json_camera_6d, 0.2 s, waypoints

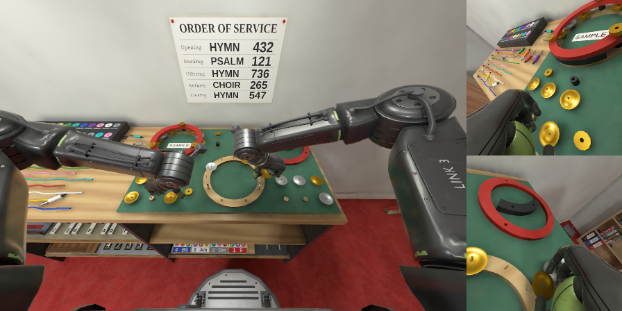R 119 69 570, -1 70 71, 90 -30 31, 23, tips 17 21 106, 17 73 107, 6 44 65, -10 42 58, -22 41 52. L -205 120 521, 0 70 72, 86 37 -35, 30, tips 16 -16 107, 16 -78 107, 6 -43 74, -10 -40 66, -21 -39 59. Base. Head 0 46. Camera 515, 0 -70 -72
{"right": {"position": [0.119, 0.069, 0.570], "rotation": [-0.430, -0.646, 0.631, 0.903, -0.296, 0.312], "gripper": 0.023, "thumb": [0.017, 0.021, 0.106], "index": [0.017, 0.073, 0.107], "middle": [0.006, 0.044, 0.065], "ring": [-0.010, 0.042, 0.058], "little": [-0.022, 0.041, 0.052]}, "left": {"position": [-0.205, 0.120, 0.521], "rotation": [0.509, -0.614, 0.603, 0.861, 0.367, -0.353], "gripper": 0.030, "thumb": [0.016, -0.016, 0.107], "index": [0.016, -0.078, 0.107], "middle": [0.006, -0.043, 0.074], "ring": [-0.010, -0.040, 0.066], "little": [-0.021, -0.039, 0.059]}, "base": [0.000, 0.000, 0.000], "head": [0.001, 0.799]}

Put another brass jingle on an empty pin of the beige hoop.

{"right": {"position": [0.107, 0.068, 0.580], "rotation": [-0.425, -0.651, 0.629, 0.905, -0.296, 0.305], "gripper": 0.008, "thumb": [0.017, 0.024, 0.106], "index": [0.017, 0.070, 0.107], "middle": [0.006, 0.044, 0.064], "ring": [-0.010, 0.041, 0.058], "little": [-0.021, 0.041, 0.052]}, "left": {"position": [-0.213, 0.128, 0.518], "rotation": [0.482, -0.625, 0.614, 0.876, 0.347, -0.335], "gripper": 0.031, "thumb": [0.016, -0.015, 0.107], "index": [0.016, -0.079, 0.107], "middle": [0.006, -0.044, 0.074], "ring": [-0.010, -0.040, 0.066], "little": [-0.021, -0.040, 0.059]}, "base": [0.000, 0.000, 0.000], "head": [0.001, 0.799]}
